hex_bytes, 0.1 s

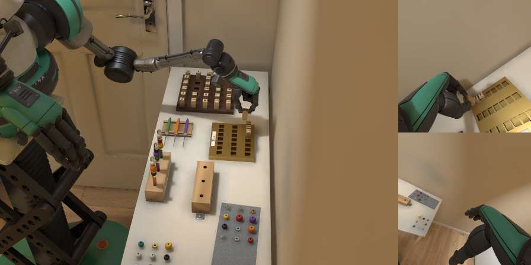R -255 557 591, -1 100 0, 95 1 -31, 96, tips 15 -12 123, 21 106 124, 4 106 125, -13 107 122, -28 104 102. L 140 929 1154, 0 100 0, -100 0 9, 3, tips 15 -35 124, 16 -61 125, 7 -45 63, -10 -43 56, -22 -42 51. Base. Camera 1036, 0 66 75, 100 0 0

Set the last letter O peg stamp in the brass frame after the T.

8008008008008008000008008008008008008008008008008008008008008008008967CB84E800800800FFF800800800800800800800800800800800800800800800800800800
